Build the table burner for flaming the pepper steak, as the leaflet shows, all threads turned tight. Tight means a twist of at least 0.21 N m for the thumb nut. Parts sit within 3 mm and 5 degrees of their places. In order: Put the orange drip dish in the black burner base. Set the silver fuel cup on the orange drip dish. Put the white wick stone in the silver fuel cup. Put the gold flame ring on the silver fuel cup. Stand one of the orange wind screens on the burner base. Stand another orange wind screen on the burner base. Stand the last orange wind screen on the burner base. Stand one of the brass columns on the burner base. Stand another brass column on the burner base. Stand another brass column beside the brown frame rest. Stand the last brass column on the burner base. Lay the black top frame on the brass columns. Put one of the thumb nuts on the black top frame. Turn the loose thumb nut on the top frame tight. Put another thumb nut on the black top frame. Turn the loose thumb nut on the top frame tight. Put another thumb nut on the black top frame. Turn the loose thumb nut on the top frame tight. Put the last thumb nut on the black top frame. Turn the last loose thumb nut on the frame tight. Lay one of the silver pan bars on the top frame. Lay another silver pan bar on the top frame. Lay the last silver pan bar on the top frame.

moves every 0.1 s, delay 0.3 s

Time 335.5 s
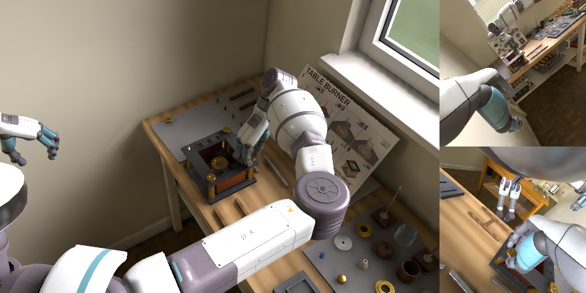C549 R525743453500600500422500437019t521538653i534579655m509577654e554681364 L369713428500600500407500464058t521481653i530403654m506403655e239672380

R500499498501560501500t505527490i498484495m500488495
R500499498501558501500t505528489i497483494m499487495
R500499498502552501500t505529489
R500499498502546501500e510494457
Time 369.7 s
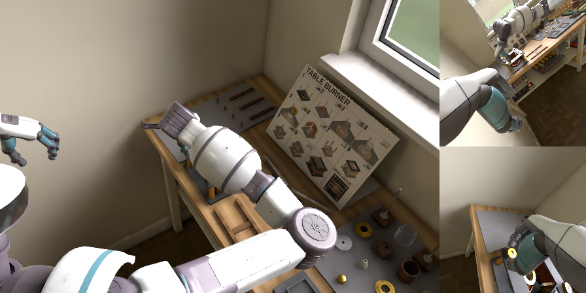C549 R474742466502600499506501600028t521534653i534583655m509582654e552709360 L370713428500600500407500464058t521481653i530403654m506403655e239672380

R502499501500457502500
R502499501500457502500
R500500501500457501500
R500500501500456501500
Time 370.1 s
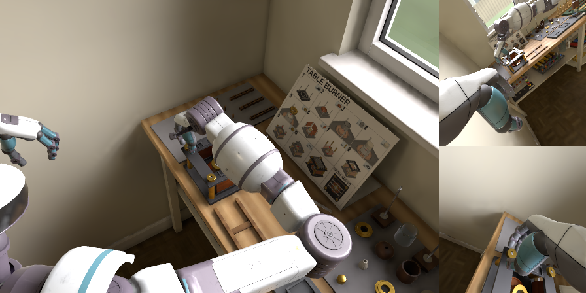C549 R474742466501600500446501584028t521534653i534583655m509582654e555704355 L369713428500600500407500464058t521481653i530403654m506403655e239673380

R500500501500454500500
R500501501499451500500e478504536
R499502501499448500500
R499502501499447500500t500502500i500497500m500498500
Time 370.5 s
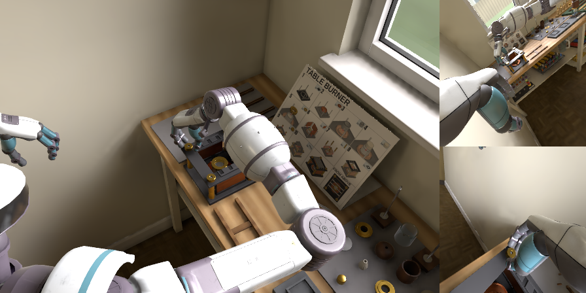C549 R475742466501600501408500538028t521534653i534583655m509582654e551706362 L369713428500600500407500464058t521481653i530403654m506403655e239673380

R498503501499446499500t500504500i500495500m500496500e465498547
R499502501499453499500i500495500
R499500501499472499500t500503501i500496500m500496501
R500500499499498499500t501506499i499496499m500498499
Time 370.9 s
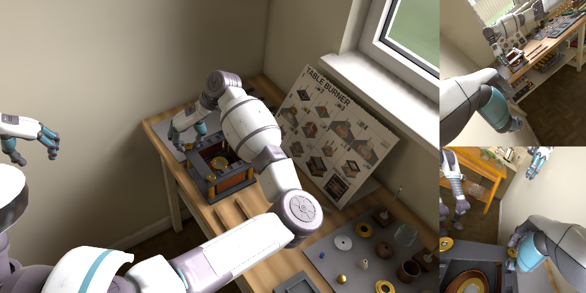C549 R475743466500600501405500468023t521536653i534580655m509580654e540707379 L369713428500600500407500464058t521481653i530403654m506403655e239673380

R502500498499525499500t502517495i498490497m500493497e516501481
R502500498499544500500t503522492i498488496m500491496
R502499498500553500500t503517494i498490497m500494497
R501499498500554501500t504516495i498489497m499493498e533498453
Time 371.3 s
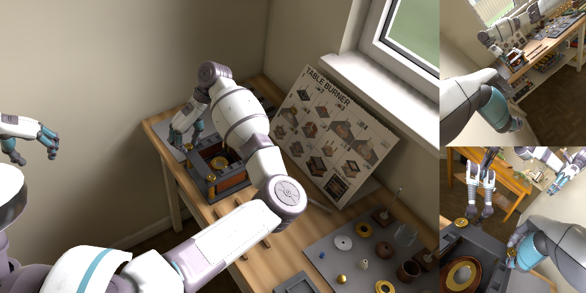C549 R474743467501600500409501458018t520539653i534578655m509576653e537707382 L369713428500600500407500464058t521481653i530403654m506403655e239672380

R500499498501552501500t504515496
R500499498501549501500
R500499498501546501500t504515496i499490497m500495498
R500499499501544501500t504514496m500496498
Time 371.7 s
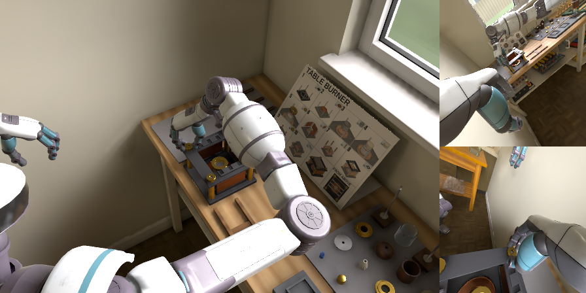C549 R475743466501600499404502528017t520540652i534578655m508575653e549706365 L369713428500600500407500464058t521481653i530403654m506403655e239672380

R499499499501544501500t504512497i499492498m500497499e508504481
R499500498501544501500t503511497e501515489
R498500499501545500500m500498499
R498500499501546500500t503510498i499493498
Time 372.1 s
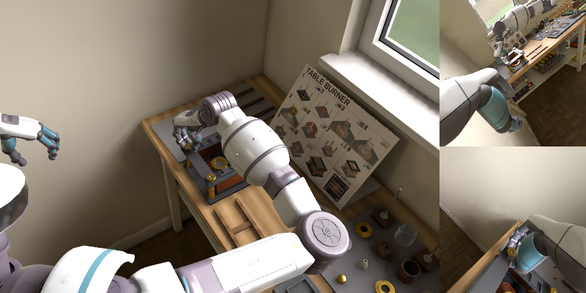C549 R475743466501600499439501579017t520539653i534578655m508575653e555705355 L369713428500600500407500464058t521481653i530403654m506403655e239672380

R497500500501547500500t503509498
R497500500500549499500
R497500501500552499500t503508498i499495499m500498500
R498500501500554499500t501503500i500498500m500499500
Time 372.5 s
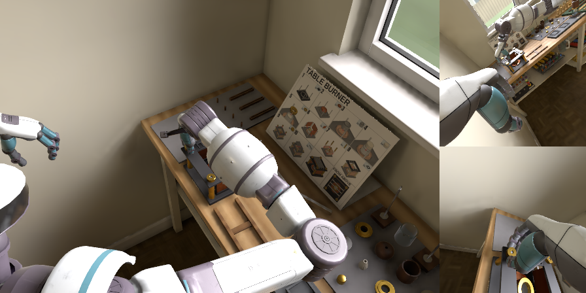C549 R475743466499600500497500600017t520539653i534578655m508575653e553710357 L370713428500600500407500464058t521481653i530403654m506403655e239672380

R497500501500552499500t501500500i500501500m500501500e464515545
R497500501499536498500t501500500
R498500501499516498500t501500500i500502500m500501500
Rt501500500i500502500m500501500
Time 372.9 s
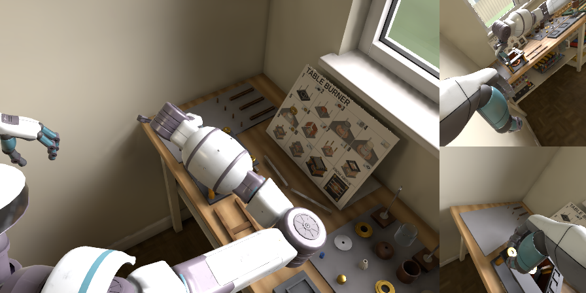C549 R474743466499600500563501578019t519537653i534578655m508576654e542717371 L369713428500600500407500464058t521481653i530403654m506403655e239672380

Rt501498500i500503500m500502500
Rt501498499i500503500m500503499
Rt501498499
R500500501500491500500t501499500i500502500m500502500
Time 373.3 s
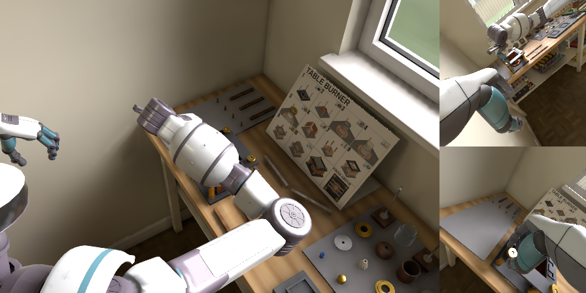C549 R474743466500600500573500568023t519535653i534580655m508578654e538718375 L369713428500600500407500464058t521481653i530403654m506403655e239672380

R500499500500471500500
R502498499500454500500e533484462
R502497498501447501500i499500500m501502501
R502497499501447501500
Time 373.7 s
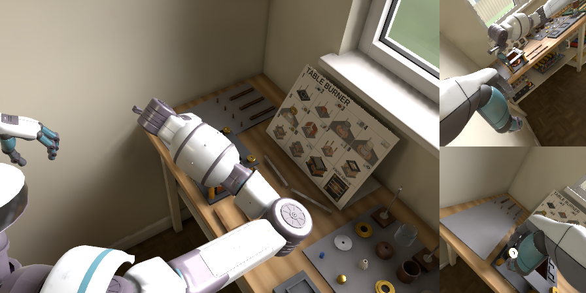C549 R473743466501600499562500579028t520533653i534583655m508581653e541717372 L369713428500600500407500464058t521481653i530403654m506403655e239672380

R501497500501449501500e523480467
R501499501501452502500t501500500
R501499501500454502500e512484485
R501501500500456502500
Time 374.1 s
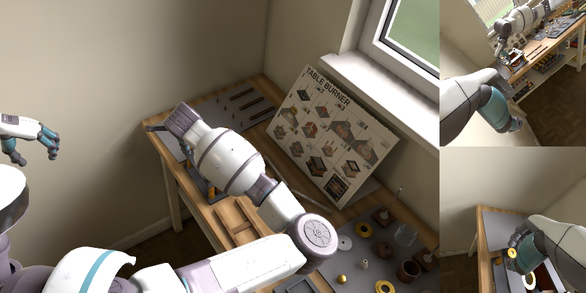C549 R474743466502600499495501600029t521533653i533583655m509582654e552710358 L370713428500600500407500464058t521481653i530403654m506403655e239673380

R502499501501456501500
R501500501500456501500i500499500
R500502501500456501500t500502500i500497500m500499500
R499502502499454501500t500505500i500494500m500496500
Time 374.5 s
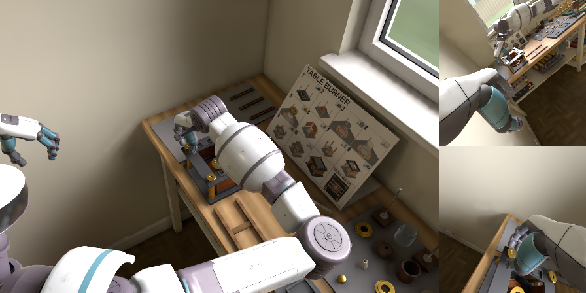C549 R474742466502600500438501578029t521533653i533583655m509582654e555706355 L369713428500600500407500464058t521481653i530403654m506403655e239673380

R499502501499454501500
R499501501499468501500t500504500i500499499m500496500
R500500501500487500500t500504499i500497499m500499500
R501499500500514500500t501512496i499493498m499496498e507495490
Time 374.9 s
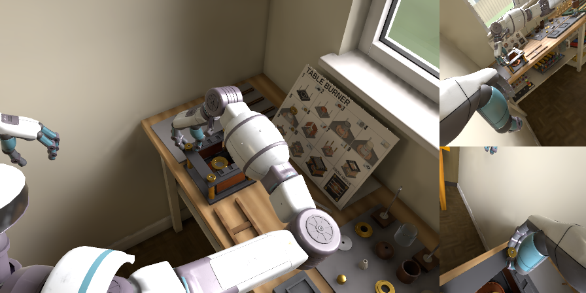C549 R474743466500600500404500527022t522537653i534579655m509579654e549709365 L369713428500600500407500464058t521481653i530403654m506403655e239673380

R500499499500534500500t501519494i499489497m499493497
R500499499500545500500t501516495i499492497m499495497
R499499499500546500500i498490497m500496498
R499499499500544501500t503515495
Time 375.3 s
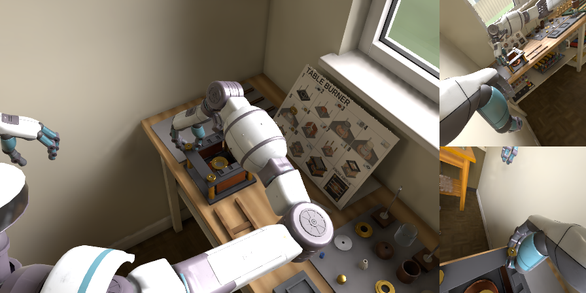C549 R475743466500600500407501537017t521539652i534578655m509576653e550708363 L369713428500600500407500464058t521481653i530403654m506403655e239672380

R499499500501544501500t503517495i498489497m500495498e503515485
R499499500501544500500e491536495
R498500500501546500500e478553506
R499500501500551500500e471551516
